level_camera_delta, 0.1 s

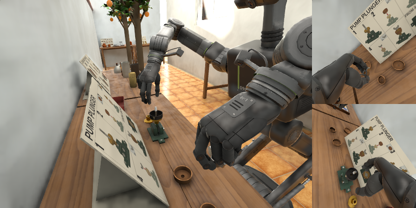R -28 250 604, 0 100 0, -49 0 -87, 64, tips 15 7 125, 24 86 125, 6 86 125, -10 40 65, -21 39 59. L 104 229 228, 0 100 1, 98 0 18, 15, tips 15 -31 124, 24 -61 125, 6 -60 125, -10 -43 56, -22 -42 51. Base. Camera 416, -2 42 91, 100 5 0

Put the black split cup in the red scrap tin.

R510520473500500500499t500500500i500500500m500500500r500500501l500500500 L500500499500500500486t501488496i498508497m500505498r500501500l500500500
